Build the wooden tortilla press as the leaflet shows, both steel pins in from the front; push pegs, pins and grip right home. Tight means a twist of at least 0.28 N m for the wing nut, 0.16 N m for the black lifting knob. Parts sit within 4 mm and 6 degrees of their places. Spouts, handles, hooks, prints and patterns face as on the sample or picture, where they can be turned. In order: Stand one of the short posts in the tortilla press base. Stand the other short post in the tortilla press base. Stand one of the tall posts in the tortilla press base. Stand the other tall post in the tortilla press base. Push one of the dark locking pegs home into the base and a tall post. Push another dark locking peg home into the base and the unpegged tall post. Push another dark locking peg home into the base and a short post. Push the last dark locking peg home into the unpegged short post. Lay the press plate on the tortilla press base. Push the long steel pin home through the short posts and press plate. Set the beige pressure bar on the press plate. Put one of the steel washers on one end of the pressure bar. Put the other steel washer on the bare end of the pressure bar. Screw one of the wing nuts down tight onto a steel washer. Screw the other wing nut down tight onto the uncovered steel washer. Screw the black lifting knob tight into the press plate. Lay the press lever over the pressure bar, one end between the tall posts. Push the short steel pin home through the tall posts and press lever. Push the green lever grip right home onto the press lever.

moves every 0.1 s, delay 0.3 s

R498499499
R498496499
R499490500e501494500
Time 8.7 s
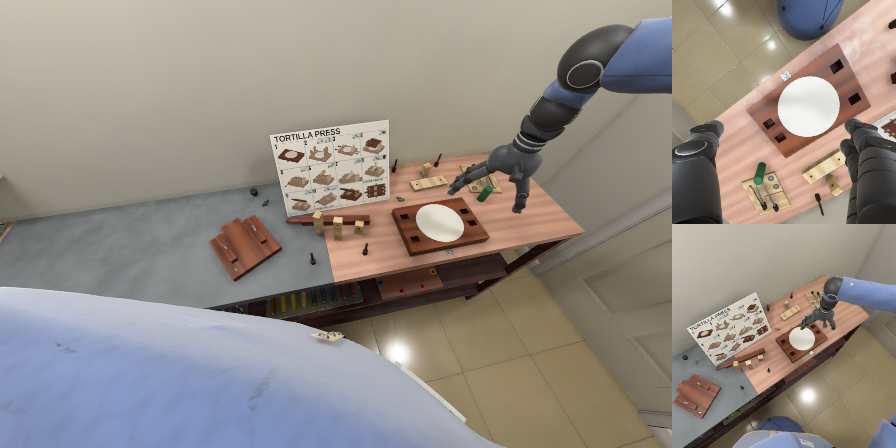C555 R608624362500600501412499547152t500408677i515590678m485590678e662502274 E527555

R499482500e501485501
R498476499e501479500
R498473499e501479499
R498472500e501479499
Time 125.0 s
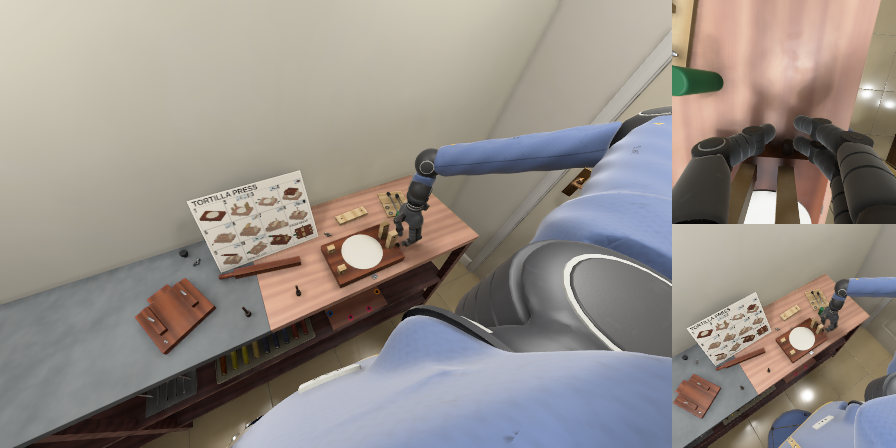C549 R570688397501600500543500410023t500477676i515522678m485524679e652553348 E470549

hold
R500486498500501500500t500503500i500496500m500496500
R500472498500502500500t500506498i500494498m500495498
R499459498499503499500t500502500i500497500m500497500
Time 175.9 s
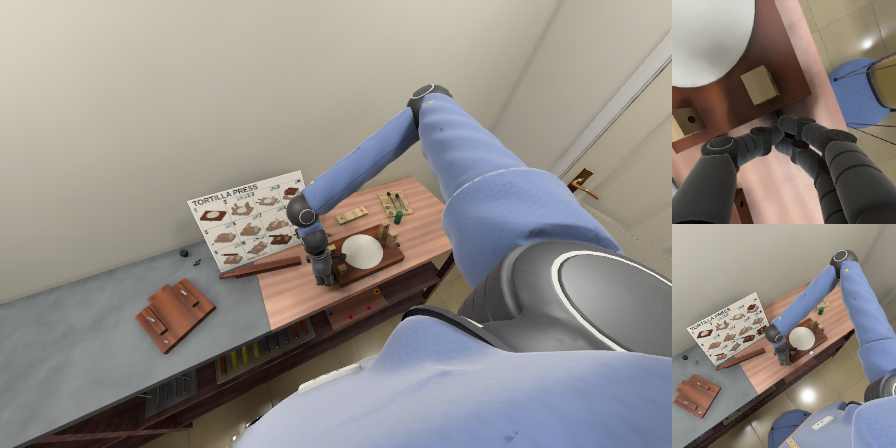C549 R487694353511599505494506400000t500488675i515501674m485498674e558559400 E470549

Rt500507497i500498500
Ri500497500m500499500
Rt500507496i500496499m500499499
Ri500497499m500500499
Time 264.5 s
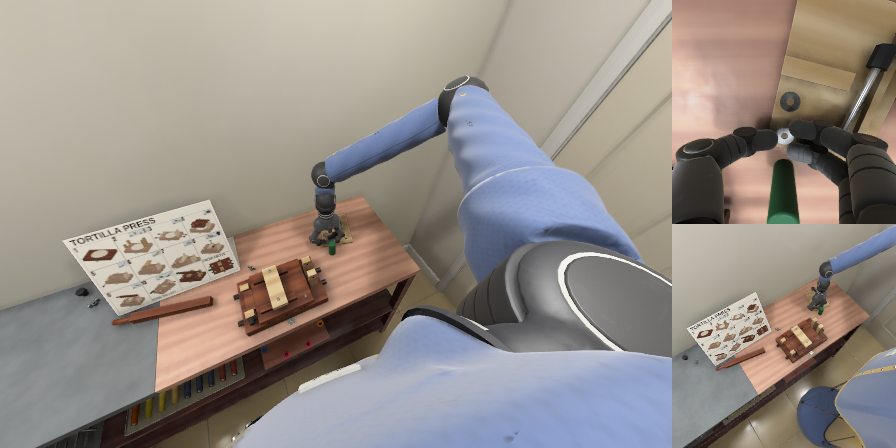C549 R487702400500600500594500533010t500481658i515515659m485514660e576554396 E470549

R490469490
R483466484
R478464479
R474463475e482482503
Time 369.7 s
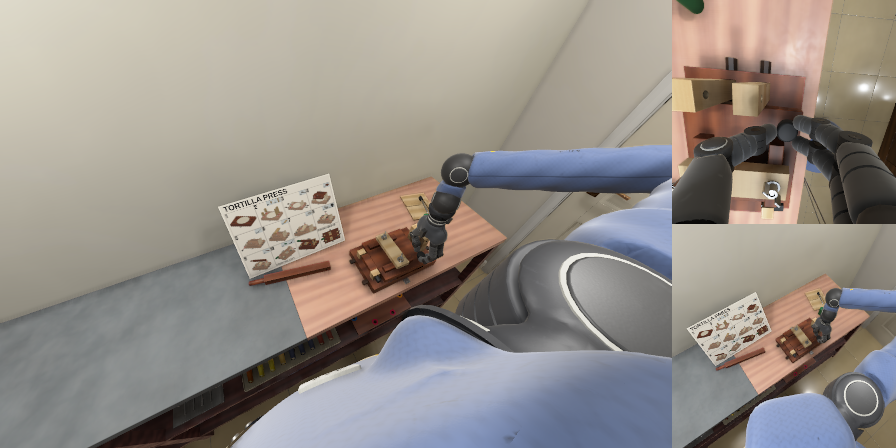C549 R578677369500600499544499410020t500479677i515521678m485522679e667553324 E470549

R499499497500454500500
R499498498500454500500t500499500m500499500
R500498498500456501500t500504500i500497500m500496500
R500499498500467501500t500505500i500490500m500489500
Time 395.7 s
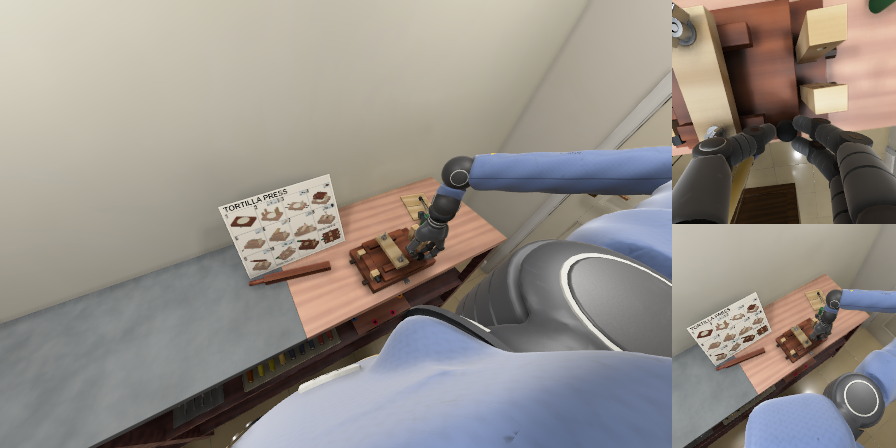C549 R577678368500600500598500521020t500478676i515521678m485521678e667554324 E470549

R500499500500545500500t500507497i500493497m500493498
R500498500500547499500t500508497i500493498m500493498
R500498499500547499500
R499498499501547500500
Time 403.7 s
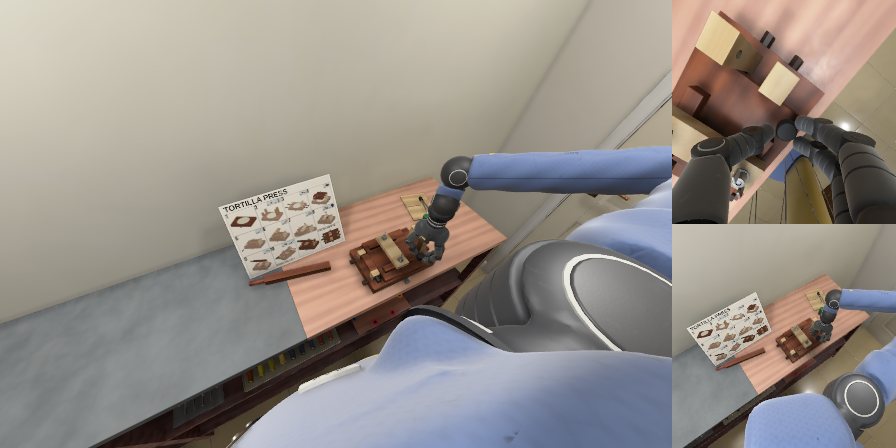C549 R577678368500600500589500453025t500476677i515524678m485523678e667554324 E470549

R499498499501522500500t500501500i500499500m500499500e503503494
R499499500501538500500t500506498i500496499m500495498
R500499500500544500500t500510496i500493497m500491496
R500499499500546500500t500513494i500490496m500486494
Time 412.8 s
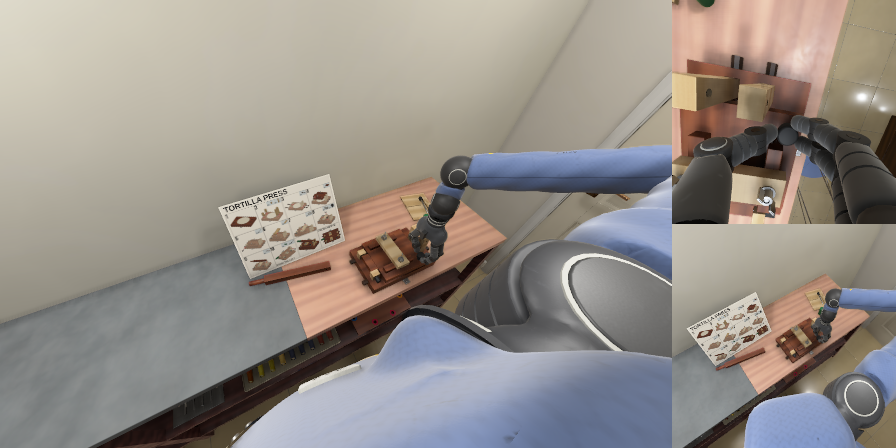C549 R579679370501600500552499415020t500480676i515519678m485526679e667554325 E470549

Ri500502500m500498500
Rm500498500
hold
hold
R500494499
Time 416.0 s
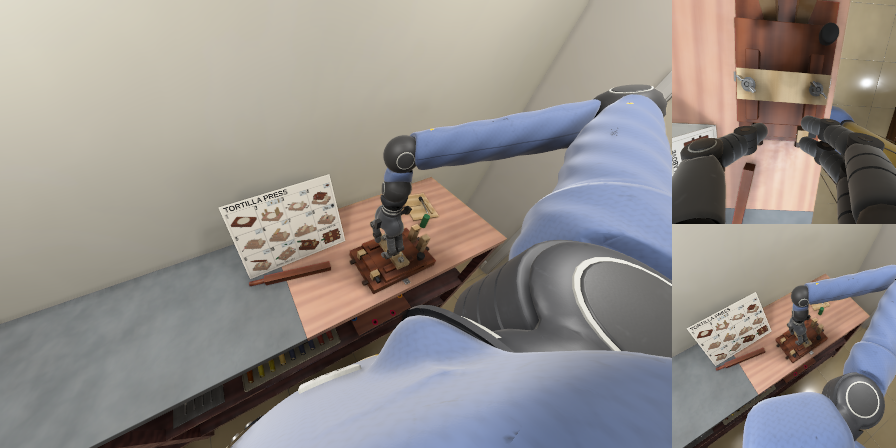C549 R536662367501600500542500409042t500467677i515531678m485532678e636548364 E470549

R449503495500504500500e448501529
R449509495500504501500e446502526
R451515495500504501500e445496522
R453518496500504501500e444497519
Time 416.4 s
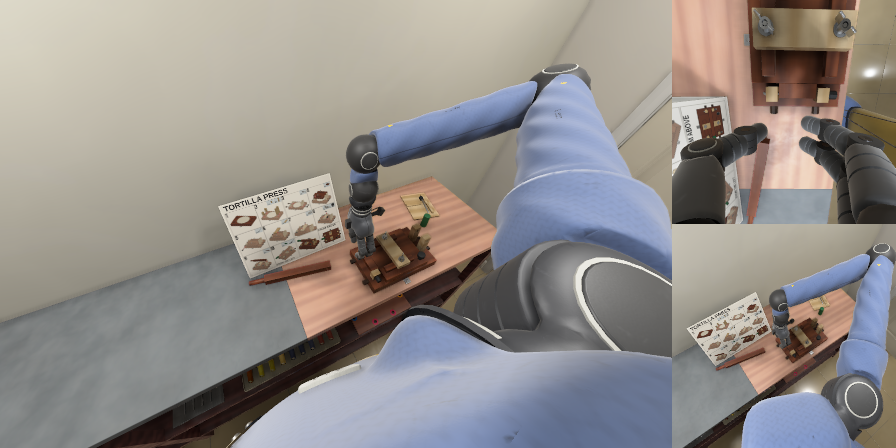C549 R515661366501600500537500407042t500467677i515531678m485532678e612544382 E470549

R456524495500503500500e451511516
R457525496500503501500e455518512
R459529495500503501500e458522509
R464527496501503501500e463521506
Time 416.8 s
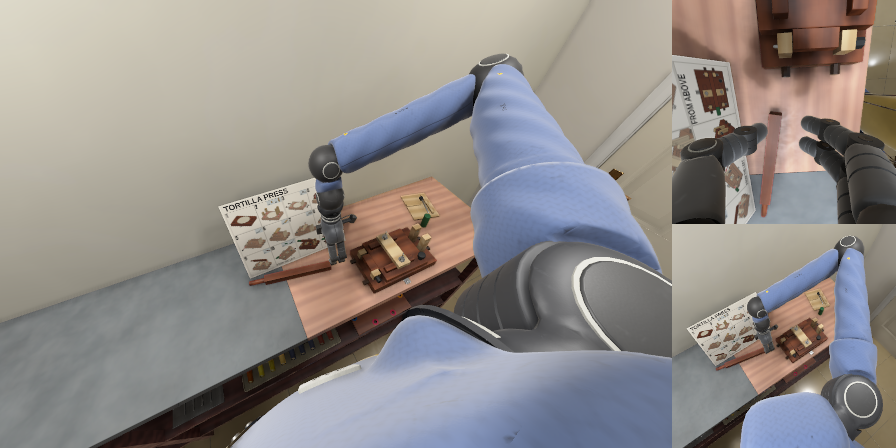C549 R493667364501600500531500405042t500467677i515531678m485532678e584543394 E470549

R468522497e469517504
R477519497501502501500e479515502
R486515497
R493508498
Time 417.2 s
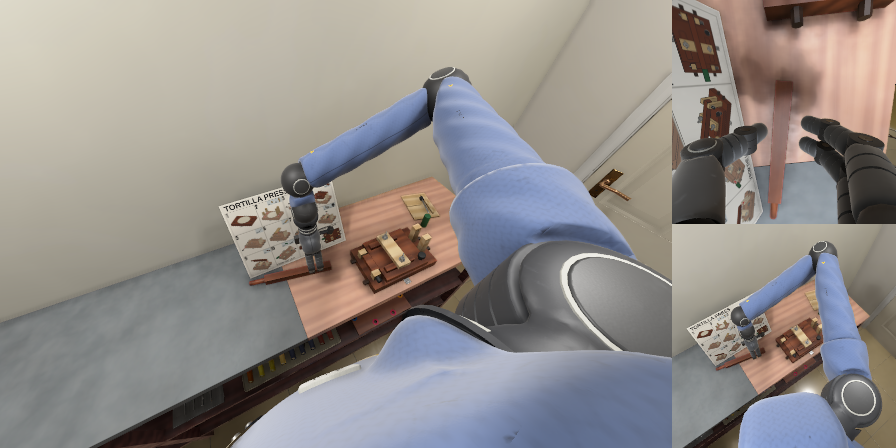C549 R472681363501600500525499403042t500467677i515531678m485532678e563551399 E470549

R499502498500500501500
hold
hold
R499508497
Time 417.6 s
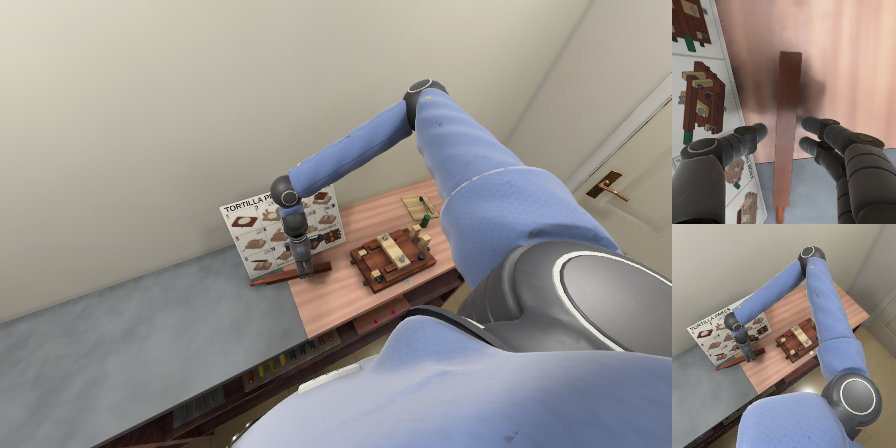C549 R465689362501600500524500403042t500467677i515531678m485532678e554557399 E470549

R499518496500499500500
R500520497
R500517498
R500509498
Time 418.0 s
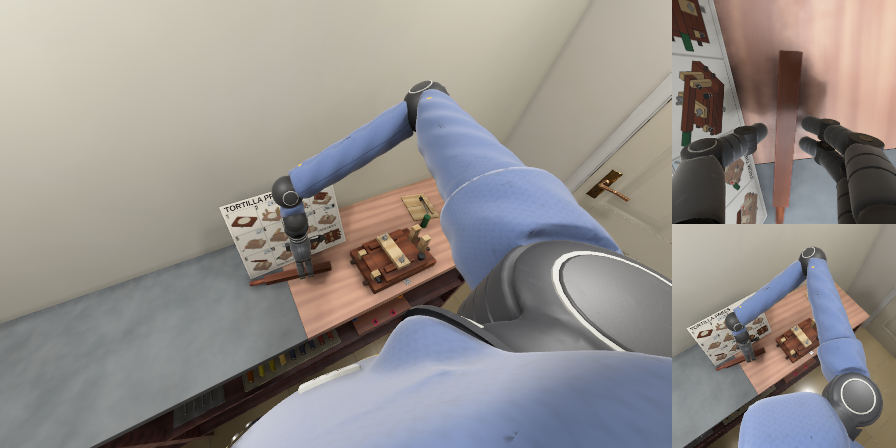C549 R465690362500600500523500403042t500467677i515531678m485532678e554558400 E470549

hold
hold
Rt500504500i500496500m500496500
R499499499t500512500i500489500m500488500
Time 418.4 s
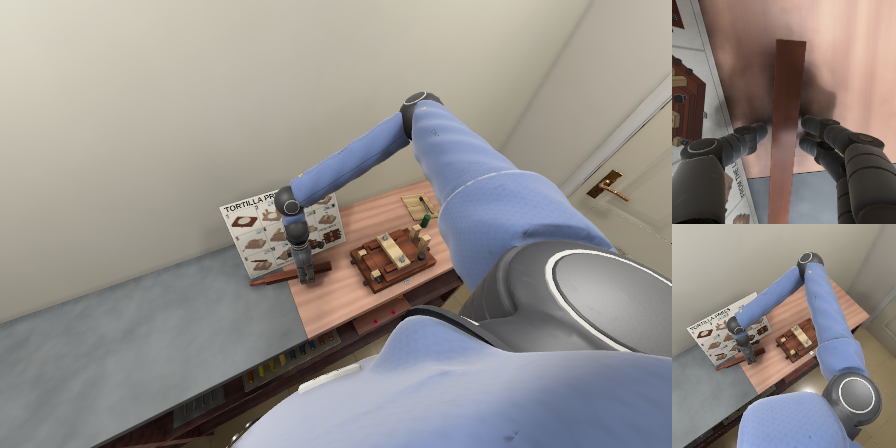C549 R465698361500600500524500403042t500467677i515531678m485532678e554564399 E470549

Rt500512500i500489500m500488500
Rt500504500i500497500m500497500
Rt500510496i500493498m500493497
Rt500521490i500485494m500484493
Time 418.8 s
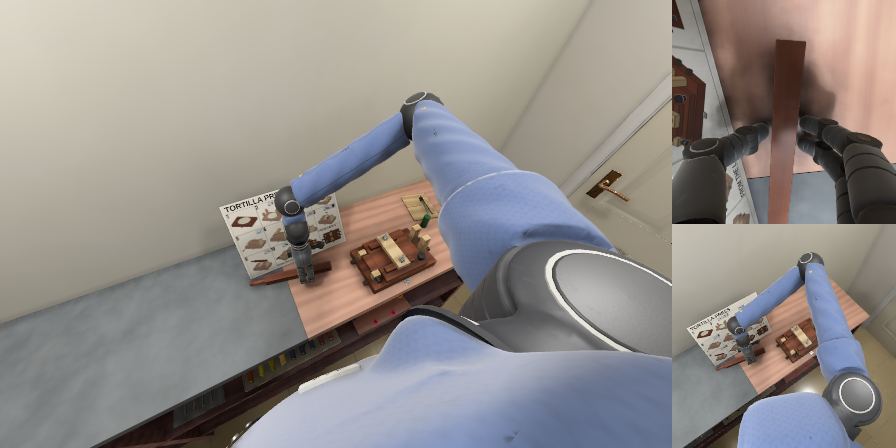C549 R465698362500600500524500403034t500471677i515527678m485528678e554564399 E470549

Rt500529486i500478491m500478491
hold
Rt500528487i500477491m500477491
hold
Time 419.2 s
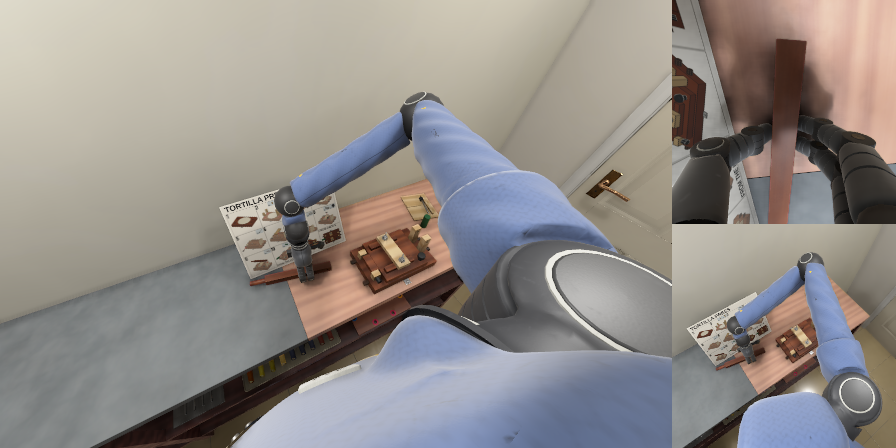C549 R465698362500600500524500403024t500476676i515523678m485523678e554564399 E470549

hold
R501488499
R503477499e509485501
R511471501e518481500
R520468502501499500500e529479499
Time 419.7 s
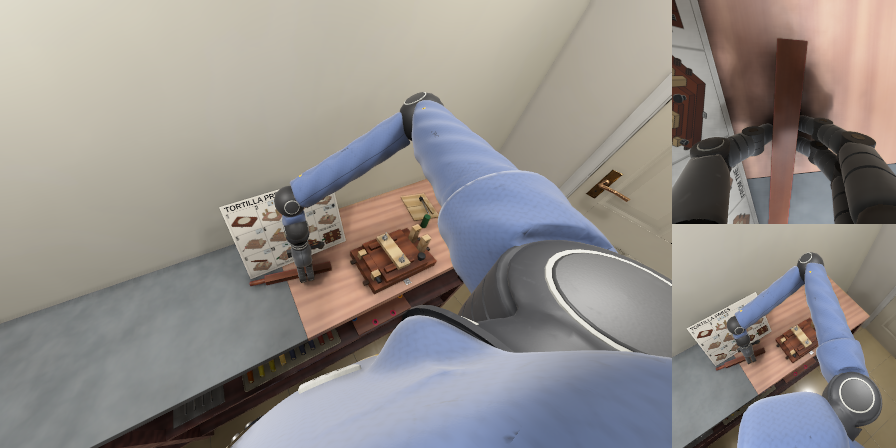C549 R465697361500600500524500403023t500477676i515523677m485523678e554564399 E470549

R528465504502498501500e539477496
R533463504502498501500e545475494
R534464504501498500500
R534465505501498500500
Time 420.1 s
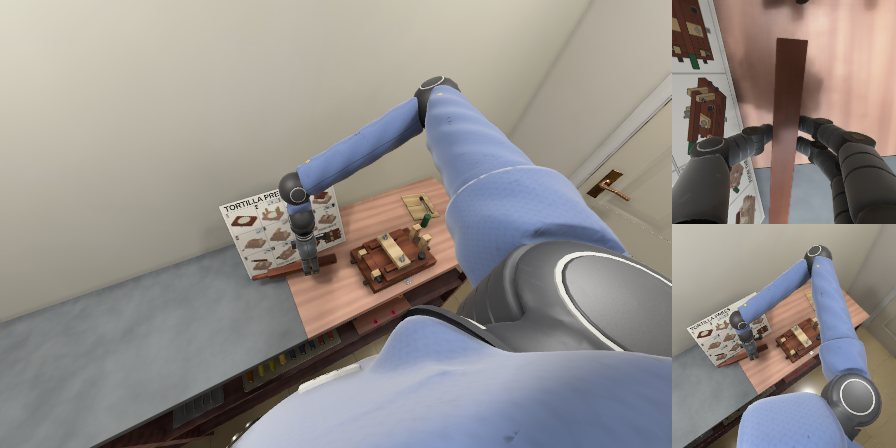C549 R472684363499600501525501403023t500477676i515523677m485523678e561555399 E470549

R537467506502498500500
R541472507502498500500
R544479507502497500500e561491477
R546486507502497500500e563496473
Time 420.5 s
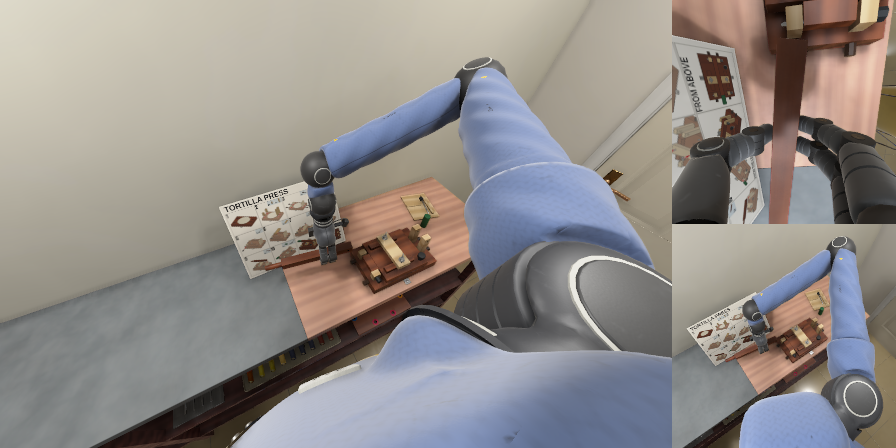C549 R487669366498600504528504404023t500477676i515523677m485523678e581545395 E470549

R547491507502498500500e563502469
R548495507502497501500e564506463
R548498508503497501500e563508459
R548499507503497500500
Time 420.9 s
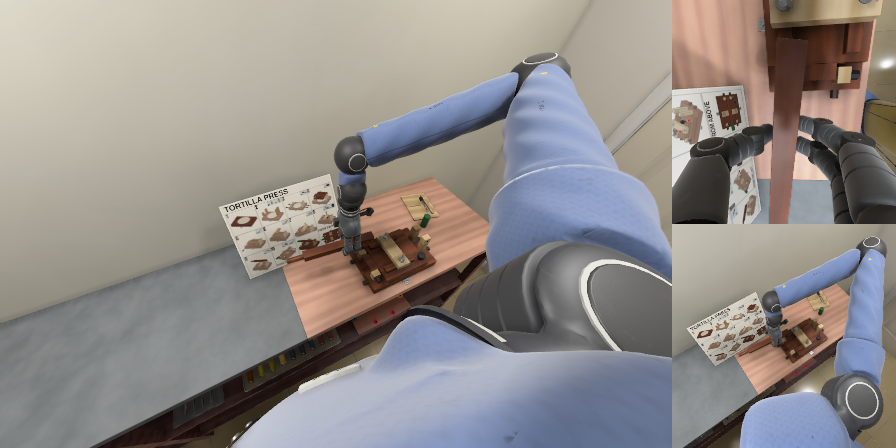C549 R505661369497600507532507405023t500477676i515523677m485523678e606541385 E470549

R548499507502498500500
R548498507502498501500
R548498507503497501500
R547499507503497500500
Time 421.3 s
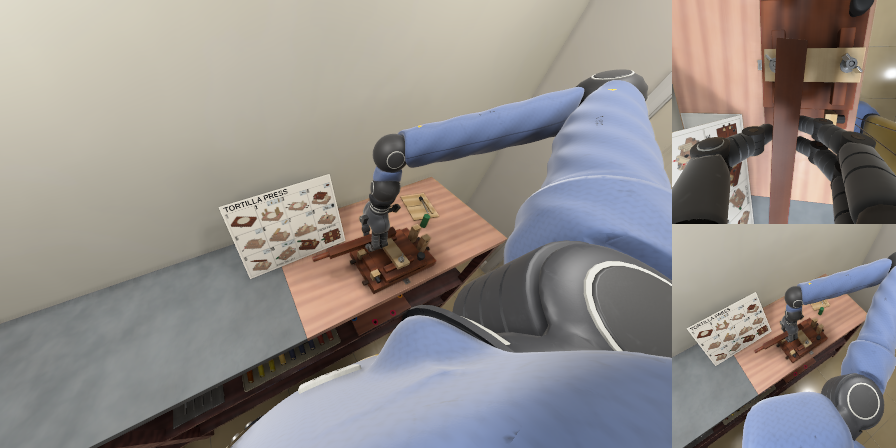C549 R529661373496599511536512408023t500477676i515523677m485523678e632544368 E470549

R543499507503498500500
R537500506503498500500
R526503504
R515505502
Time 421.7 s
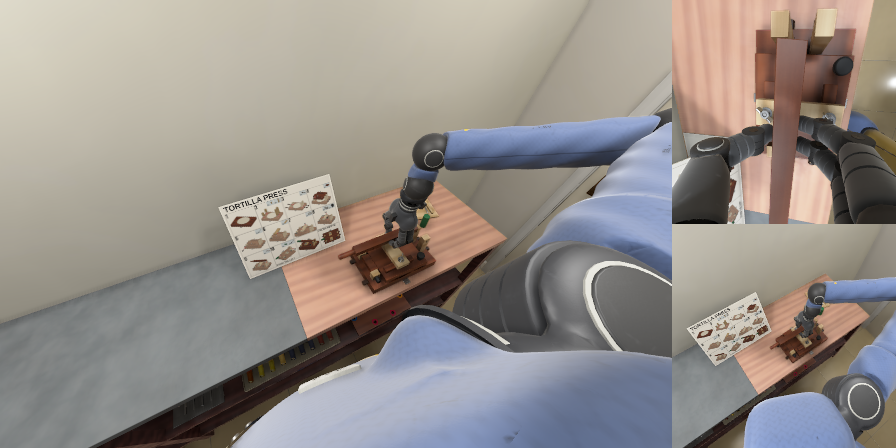C549 R551661378494599514540515410023t500477676i515523677m485523678e655550344 E470549

R506503500
R501500499
hold
hold
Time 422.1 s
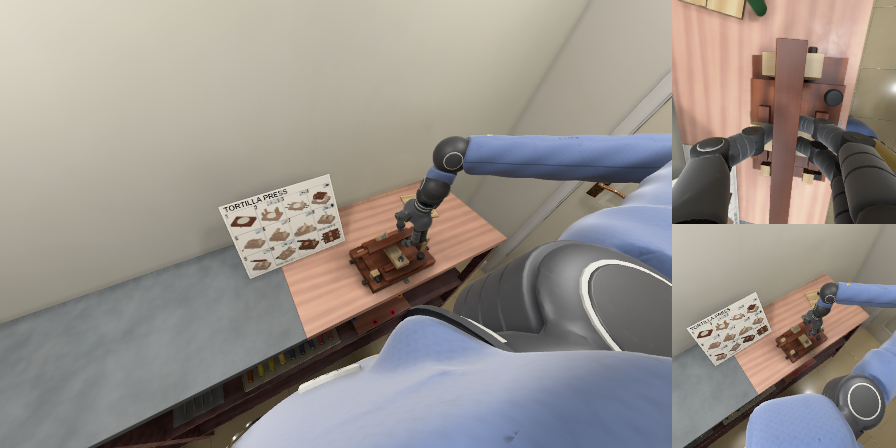C549 R561663380494599516541517411023t500477676i515523677m485523678e663553330 E470549

R500498498500500501500
R499500498499499502500
R499502499498499502500
R499503499
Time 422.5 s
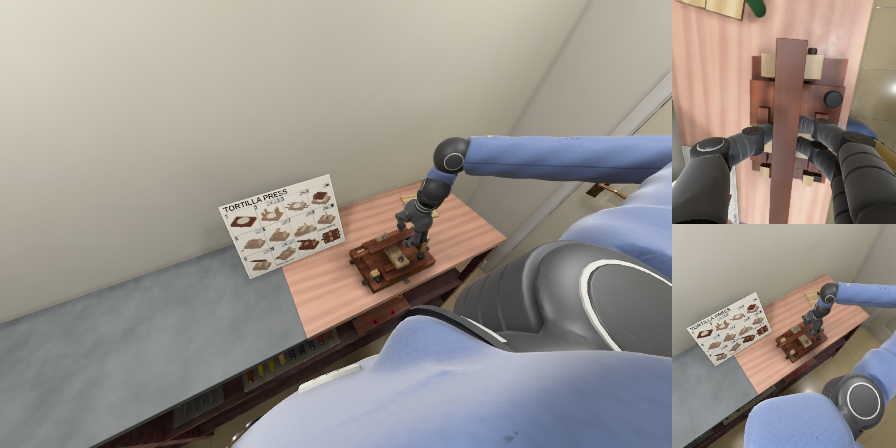C549 R562663380494598516541517411023t500477676i515523677m485523678e664553330 E470549

R499503498499500501500
R500502496
R501502495499500500500
R500502497498500499500
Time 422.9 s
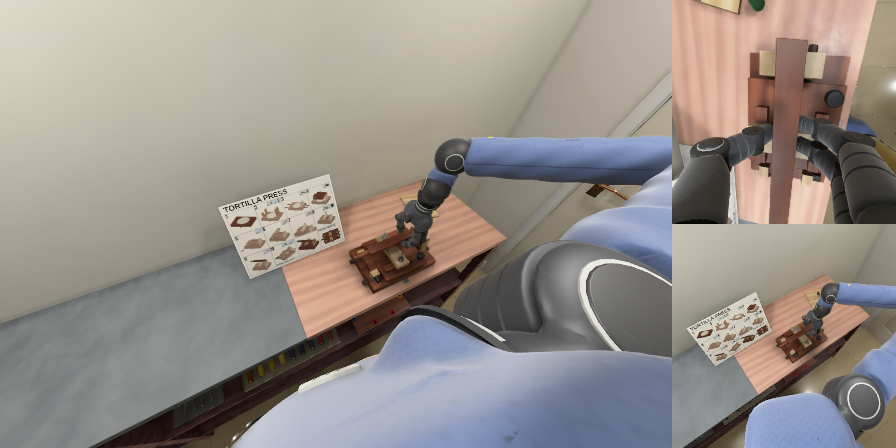C549 R561665380492599514542516411023t500477676i515523677m485523678e665553329 E470549

R499502500496500498500
R498502502493500497500
R498502502492500496500
R498502501493500496500
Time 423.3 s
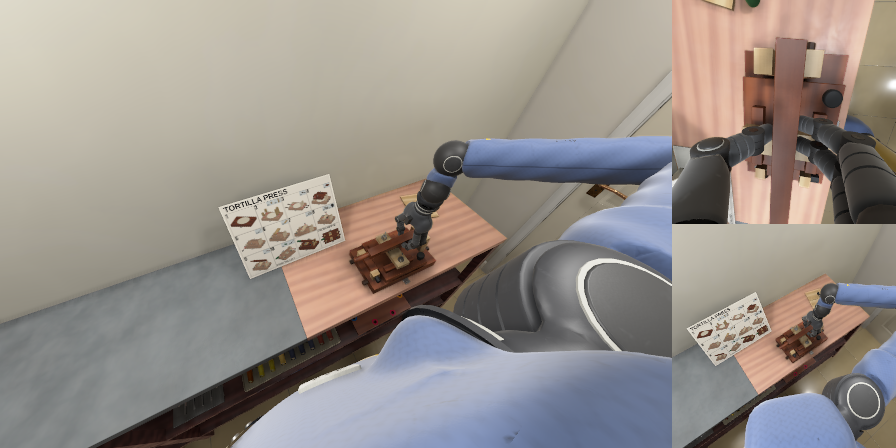C549 R562667379493599511542514410023t500477676i515523677m485523678e664553330 E470549

R499502501494500497500
R499502499496500499500
R500503498
R500503498
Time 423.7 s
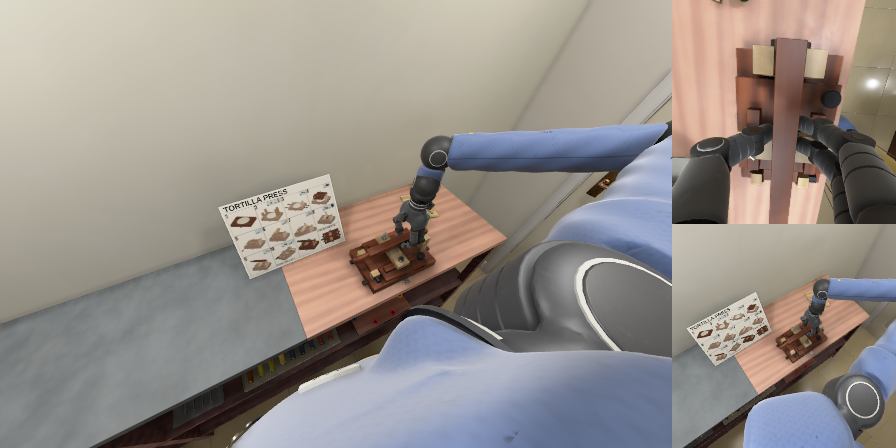C549 R561669380498600500542501409023t500477676i515523677m485523678e658552339 E470549

R499503499
R499503499
R499503499
R499503499
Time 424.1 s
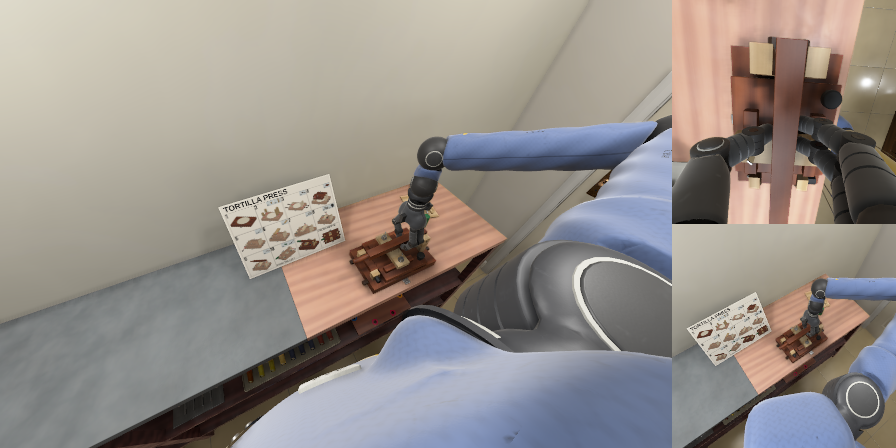C549 R561671380498600498542499409023t500477676i515523677m485523678e656552342 E470549

R500503499
R500501498
hold
hold
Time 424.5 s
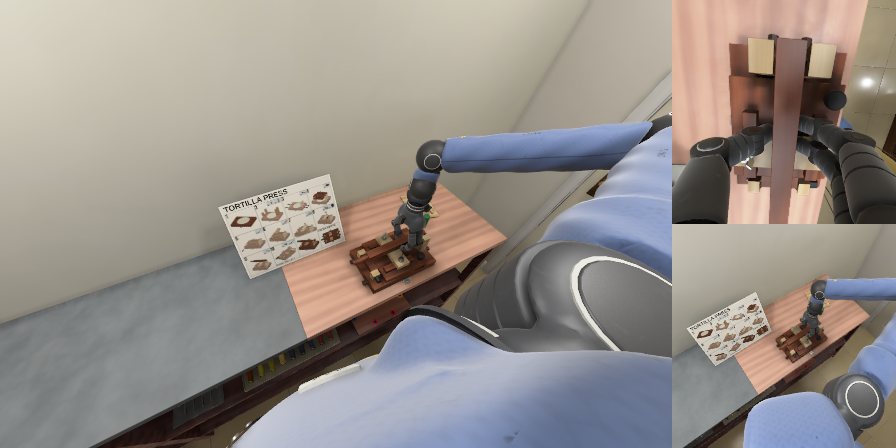C549 R561673380498600498542499409023t500477676i515523677m485523678e656552343 E470549

hold
R500498499
hold
Rt500527488i500476491m500476491
hold
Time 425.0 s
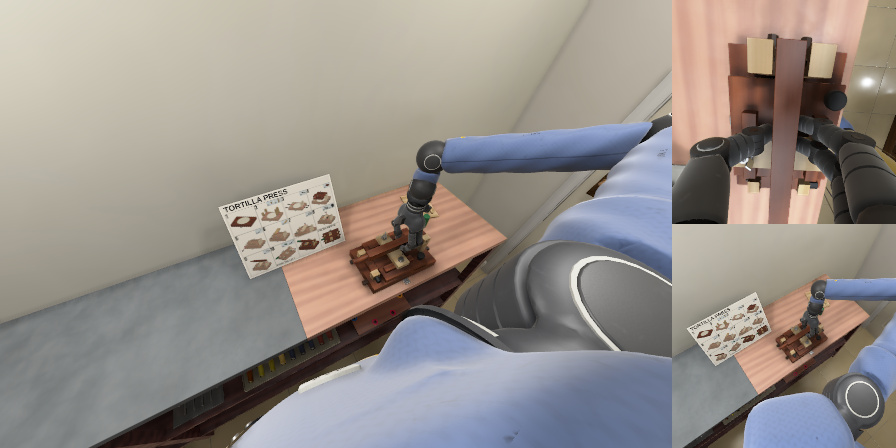C549 R561674380498600498542499409023t500477676i515523677m485523677e656552343 E470549

R499499498t500517494i500485495m500485495
Rt500503499i500497499m500497499
Rt500499500i500501500m500501500
Rt500498500i500503500m500503500
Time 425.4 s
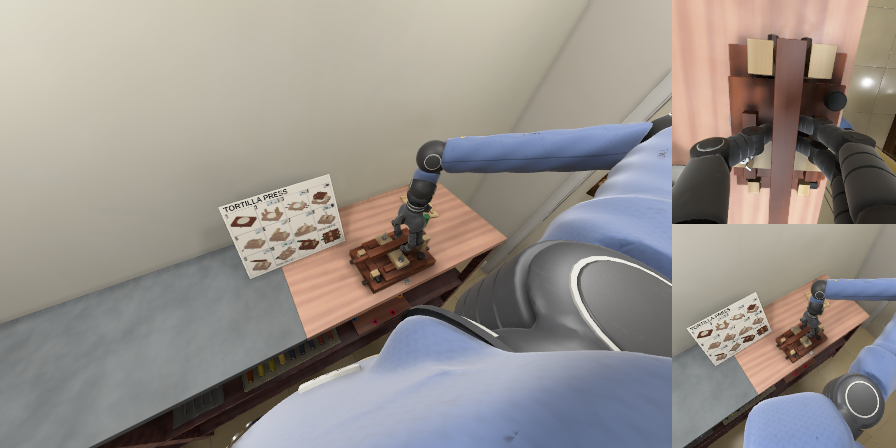C549 R561674380498600498542499409023t500477676i515523677m485523678e656552343 E470549

Rt500497500i500503500m500503500
Ri500503500m500503500
Ri500501500m500503500
hold
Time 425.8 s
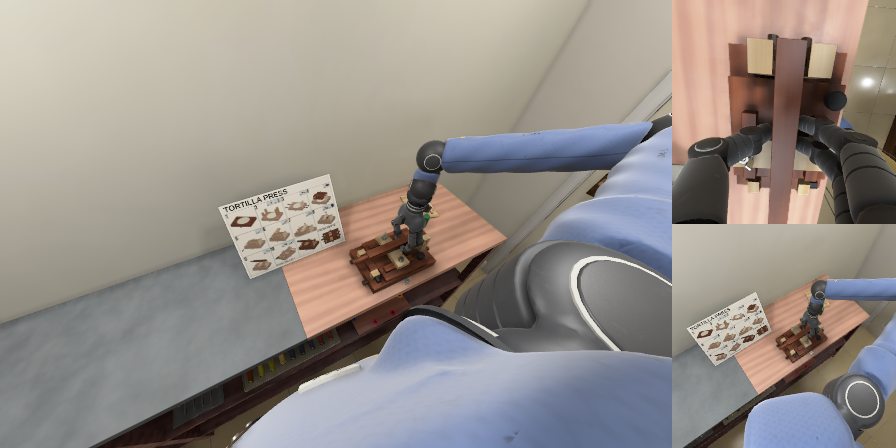C549 R561674380498600498542499409028t500474676i515525678m485525678e656552343 E470549

R500495499
R500485499500500499500m500502501
R499478498t500499500i500501500
R499478498t500498500
R499482499
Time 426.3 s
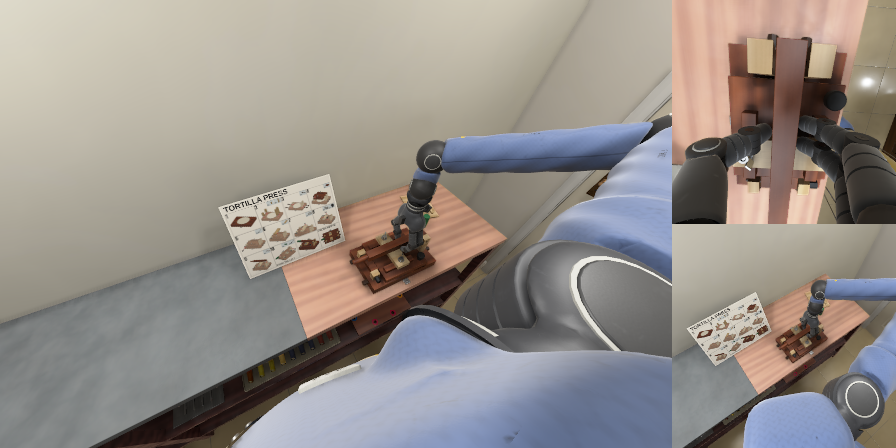C549 R561673380498600498542499409032t500472676i515527678m485527677e656552342 E470549

R499490499i500501500
hold
hold
hold
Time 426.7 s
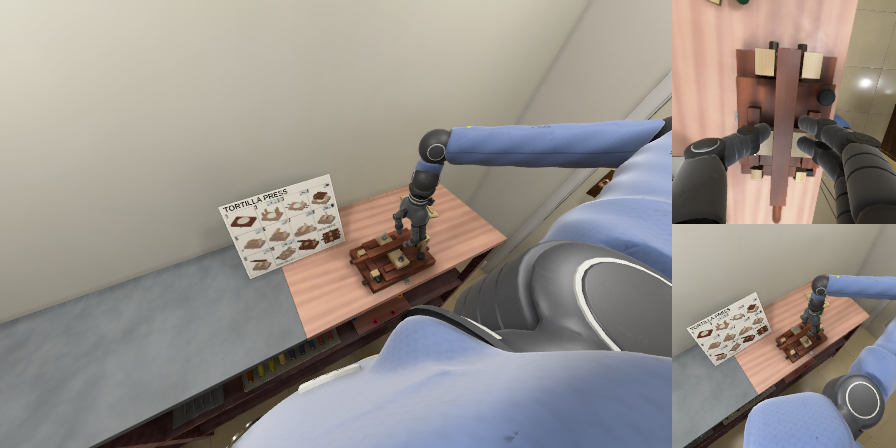C549 R561665380499600498542499409035t500471676i515528678m485529678e657551341 E470549

R500493498
R500488498t500499501
R499487498
R499489498t500499500
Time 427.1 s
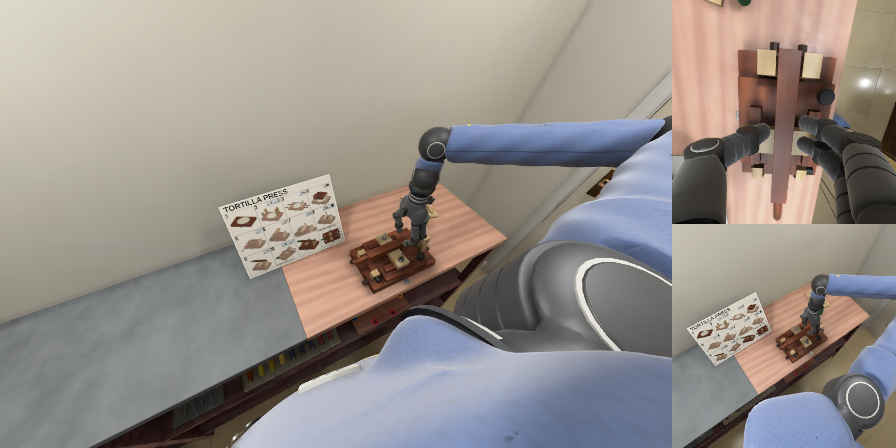C549 R561664380499600498542498409036t500471676i515528678m485529678e657551341 E470549

R499493499
hold
hold
hold
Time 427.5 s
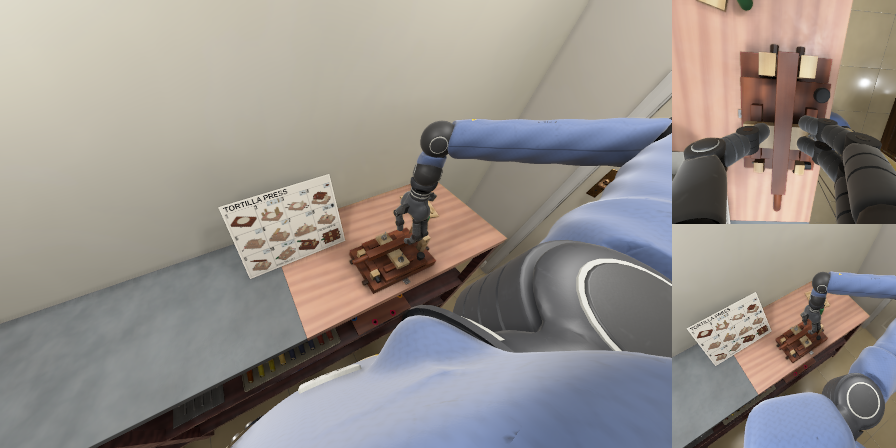C549 R561660380499600498542499409037t500470677i515528678m485529678e658551340 E470549

hold
B499498500
B499494500
B498489500
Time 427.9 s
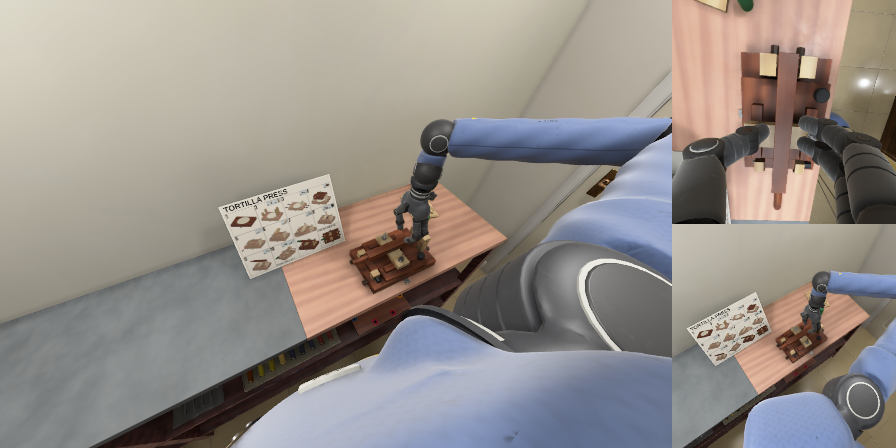C549 R561659380499600498542498409037t500469676i515528678m485529678e657551340 E470549

B496485500
B495481501
B495477501
B494473500
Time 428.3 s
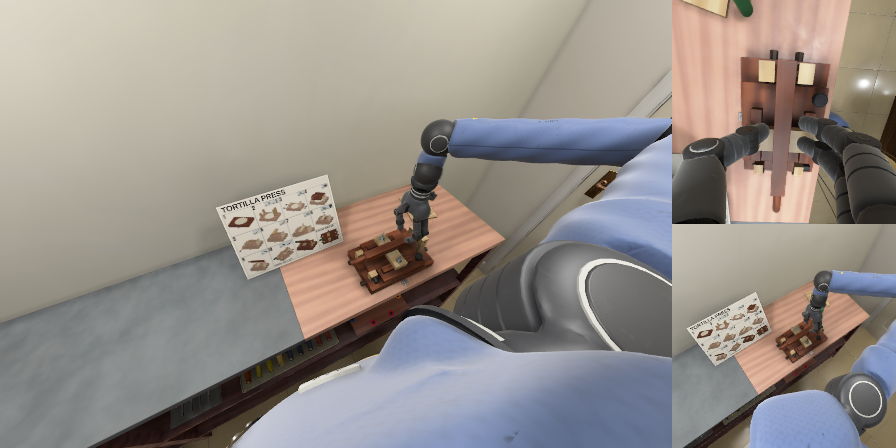C549 R562659380499600498542498409037t500469676i515528678m485529678e658551340 E470549

B493470500
B492467500
B492465500
B492462501
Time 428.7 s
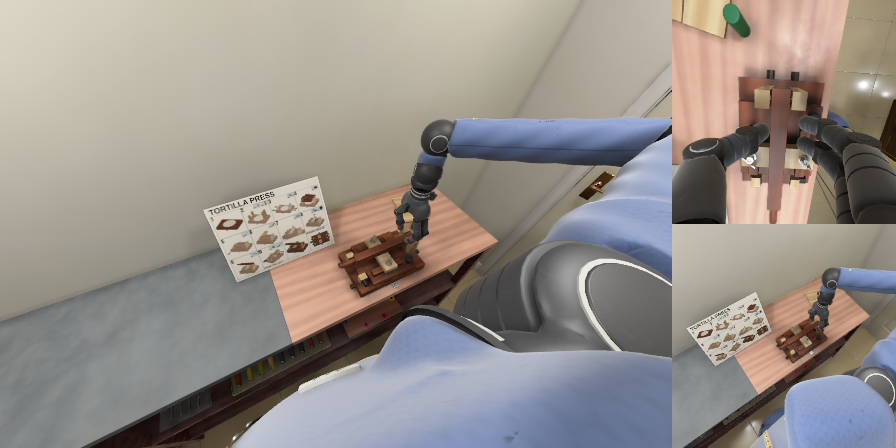C549 R562659380499600498542498409037t500469676i515528678m485529678e656551340 E470549

B491460501
B490460500
B490459500
B491458501
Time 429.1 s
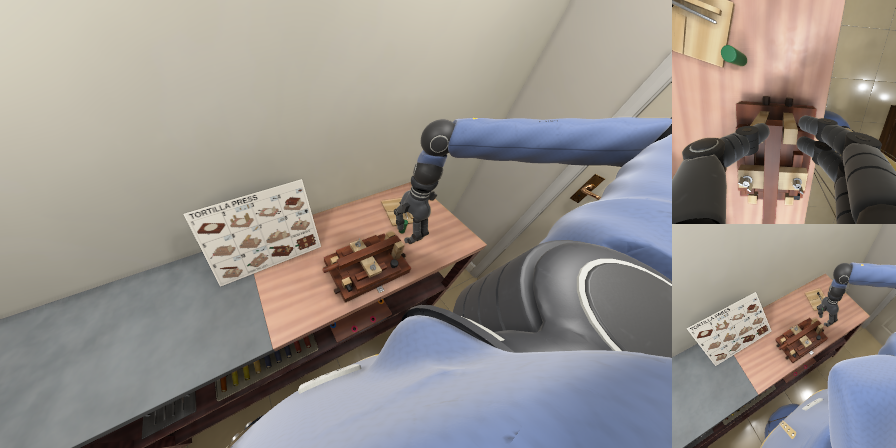C549 R561659380499600498542498409037t500469676i515528678m485529678e656551340 E470549

B491460501
B490460500
B491461500
R500498498 B492463501
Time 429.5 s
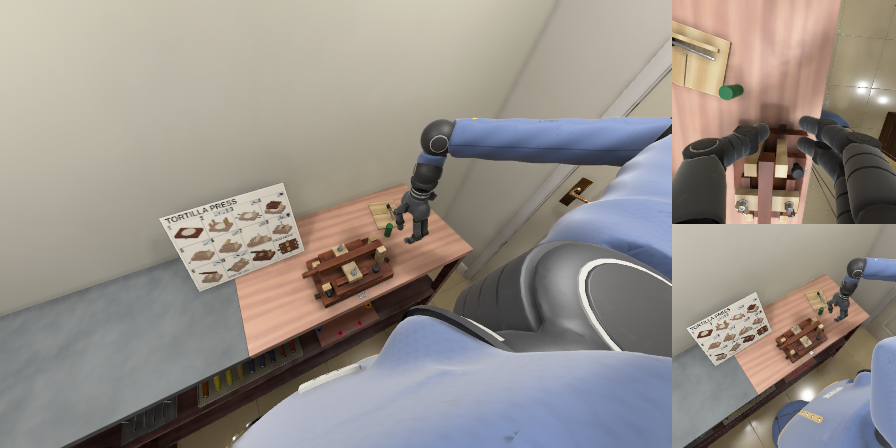C549 R561659380499600498542499409037t500469676i515528678m485529678e655551340 E470549

B492465500
B492467500
B493471501
B494474501
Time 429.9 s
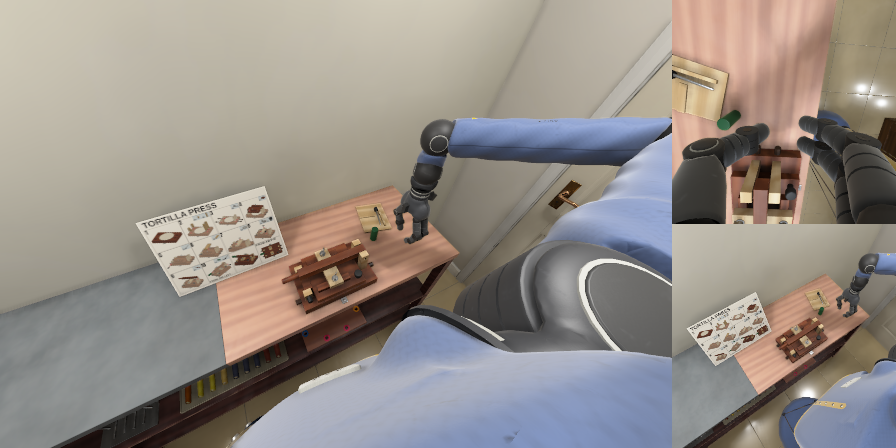C549 R561659380499600498542498409037t500469676i515528678m485529678e657551340 E470549

B495477500
B495481500
B496485500
B498490500
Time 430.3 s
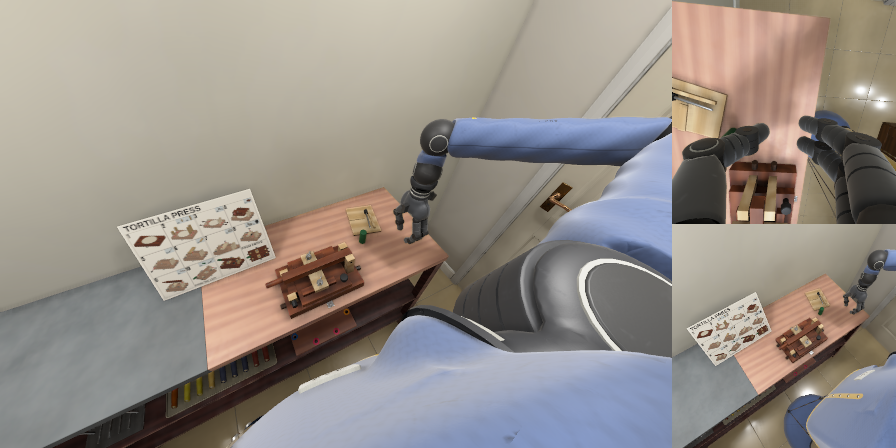C549 R561659380499600498542498409037t500469676i515528678m485529678e657551340 E470549

B499494500
hold
hold
hold
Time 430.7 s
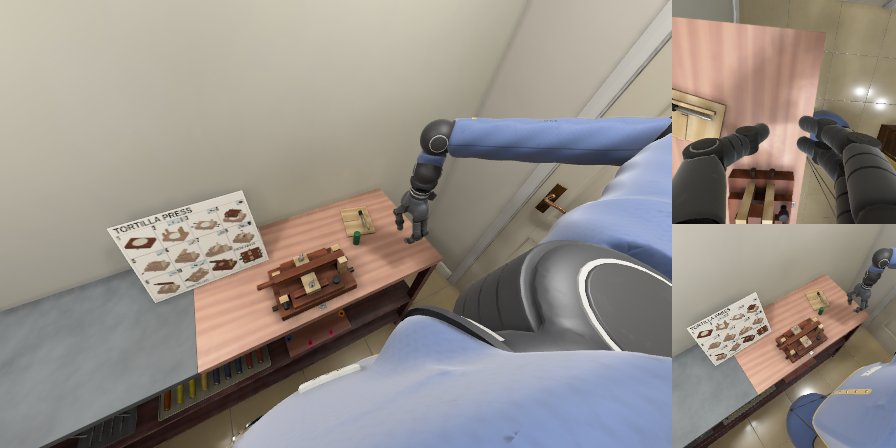C549 R561659380499600498542498409037t500469676i515528678m485529678e656551340 E470549

hold
hold
R496503508500492500500t500505500i500496500m500495500
R490507518501484500500
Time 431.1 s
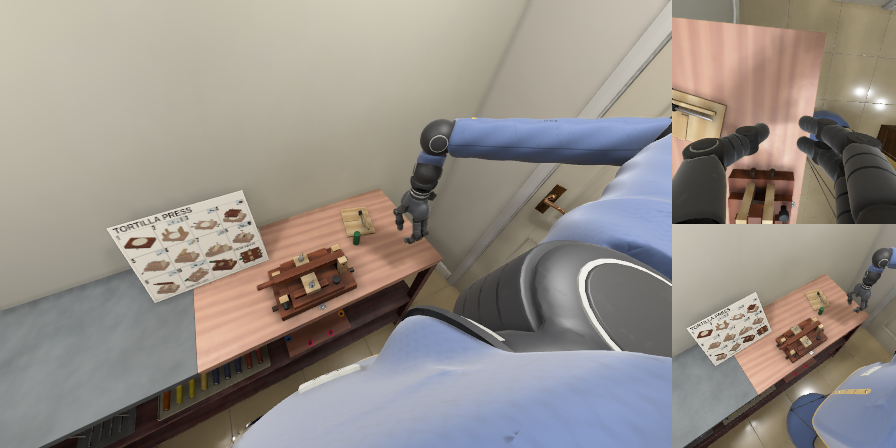C549 R561659380499600498542498409037t500469676i515528678m485529678e658551340 E470549

R484511527501477500500t500505500i500496500m500495500
R481514533501471501500t500501500i500500501m500499500
R480515536501468501500t500507498i500495499m500494498
R480515537501467501500t500502500i500497500m500498500
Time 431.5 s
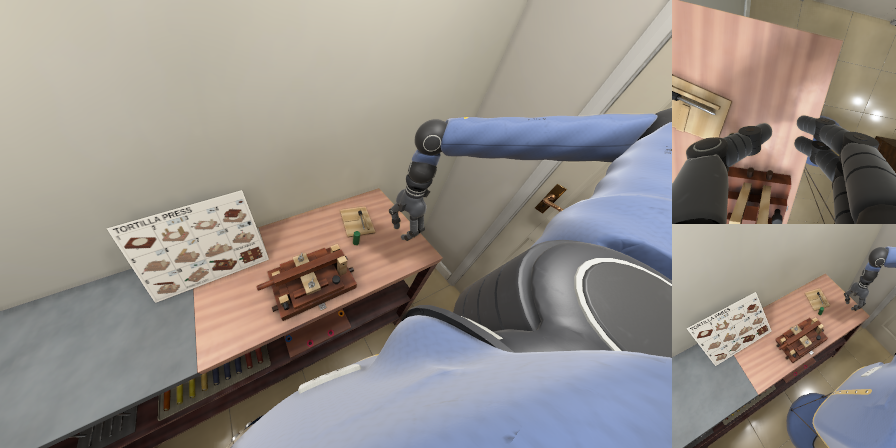C549 R558662386499600498557499418029t500474676i515525678m485525678e654550345 E470549

R480515537501466501500t500507498i500494498m500494498e473499528
R481515537502467501500t500499501i500500501m500501501e473497526
R480515537502467500500t500498501
R480515537502467500500
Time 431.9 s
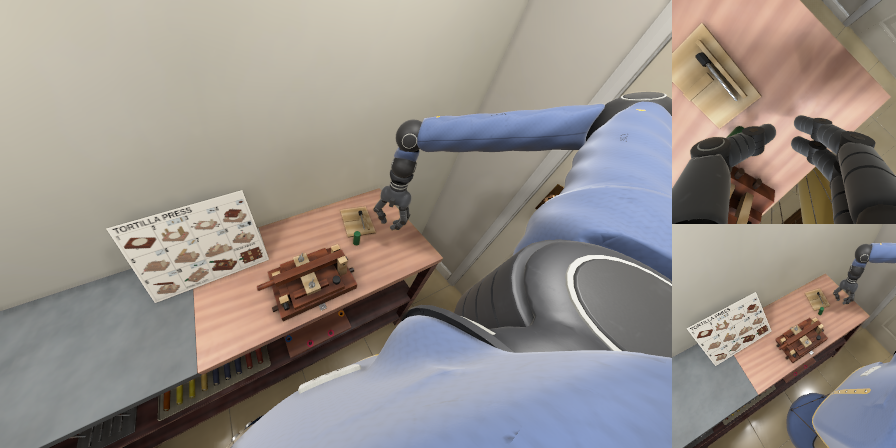C549 R550670403499600497589500455021t500478676i515522678m485521678e643550357 E470549

R480515538502467501500
R481515536502468501500e470502523
R481515535502469501500e468501523
R483513532501472500500
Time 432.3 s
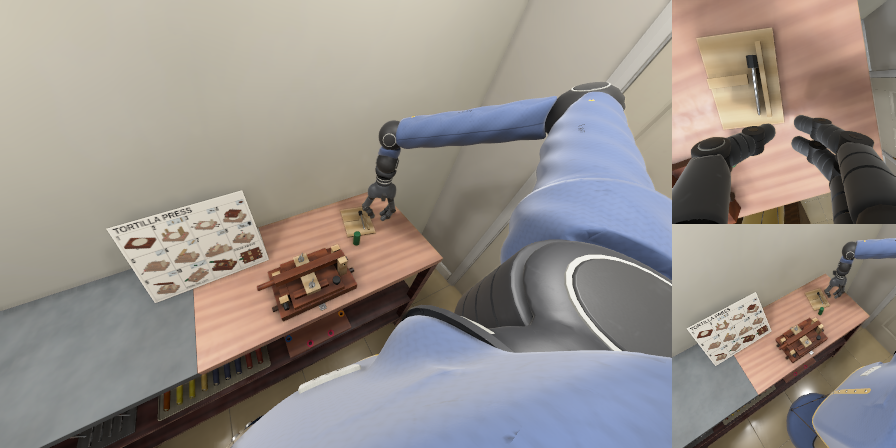C549 R541678420500600498600500505022t500477676i515522678m485521678e629550370 E470549

R488512522501480500500
R492510513502487501500
R497505505
R500500500501499500500
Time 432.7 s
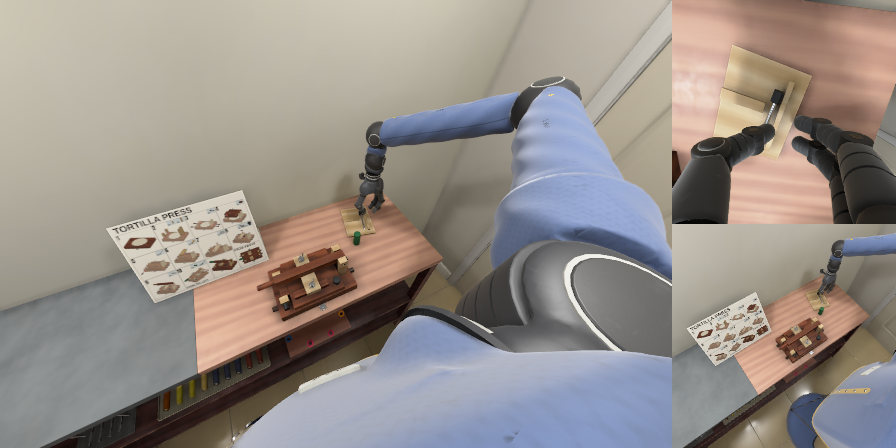C549 R534685435500600499588500548023t500477676i515522678m485522678e615550380 E470549

hold
R499498498
R499500498
R500506499500499500500
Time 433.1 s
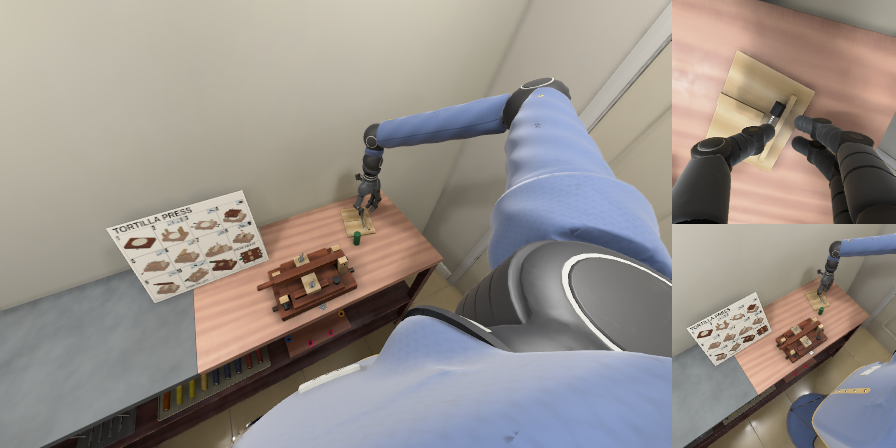C549 R533687438500600500584500555023t500477676i515522678m485522678e612551382 E470549

R500512501
R499511503
R499506506501499499500
R499502509
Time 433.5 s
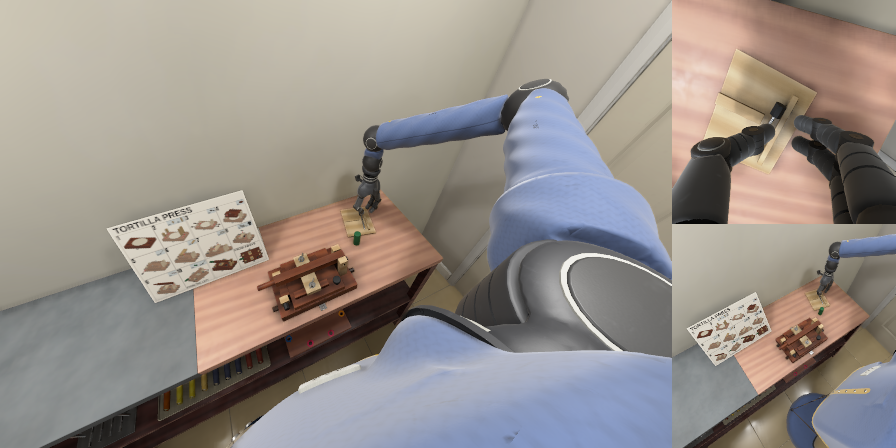C549 R533690438500600500583500556023t500477676i515522678m485522678e611552382 E470549

R498500511
R498500513
R498500514
R498500514
